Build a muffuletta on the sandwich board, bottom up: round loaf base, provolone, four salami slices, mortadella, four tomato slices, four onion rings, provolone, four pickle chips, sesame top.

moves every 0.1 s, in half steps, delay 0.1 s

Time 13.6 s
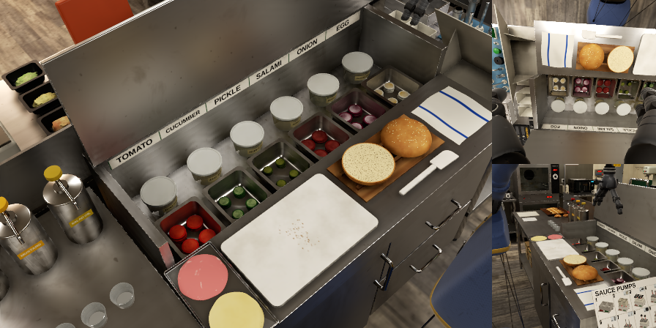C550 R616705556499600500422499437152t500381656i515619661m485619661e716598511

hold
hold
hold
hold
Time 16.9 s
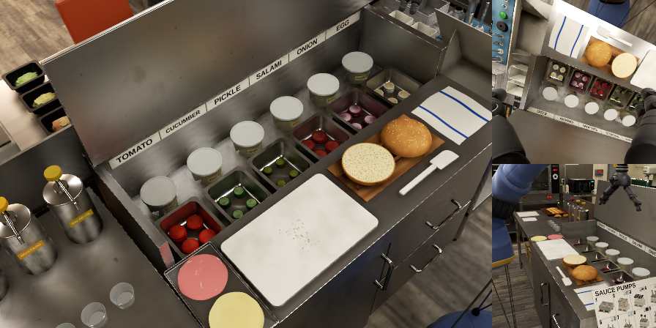C550 R608703570499600499445499416152t500381656i515619661m485619661e717595558

R493512483500492500500t500501501i500499500m500499500
R484530467500484500500t500503502i500497501m500497501
R473550451500476500500t500503503i500497501m500497501
R465560439500470500500t500504503i500498502m500498502
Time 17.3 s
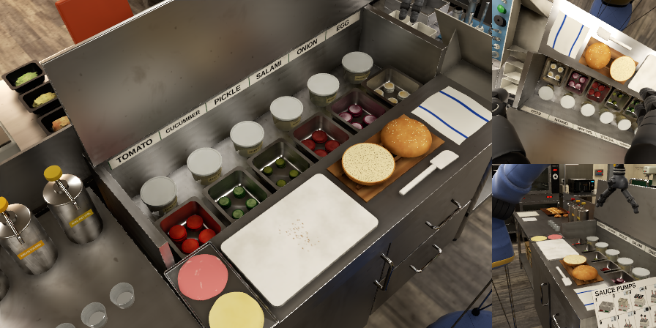C550 R606708565500600499452499412152t500383657i515616661m485616661e715596559

R462568434500466500500t500501501i500497501m500497501
R462570431501464502500t500502501i500497502m500497502
R461572430499464503500t500508505i500492504m500492504
R463572429498464501500t500502503i500496502m500496502e434524517
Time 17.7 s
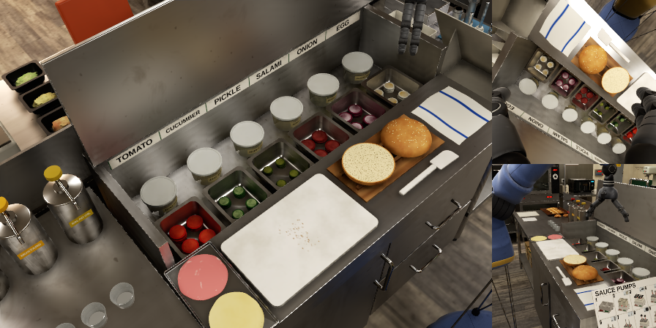C550 R598724551500600500477500403152t500386660i515613663m485613663e702597560

R462572431498464501500i500498501m500498501
R461572432499464503500t500500501i500499501m500499501
R461570430499464503500t500502501i500498501m500498501
R463570429498464501500t500507504i500494504m500494504
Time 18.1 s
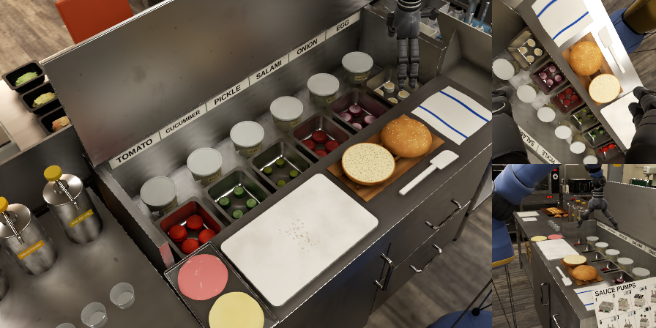C550 R590740537501600500503500400152t500388663i515609666m485609666e685600561

R461570430498464501500t500501501i500500501m500500501e412536507
R461570432499464503500t500505503i500497502m500497502e419566524
R466568436499466503500t500499500i500499501m500499501e432590539
R469564441498470501500t500501501i500497502m500497502e443604547
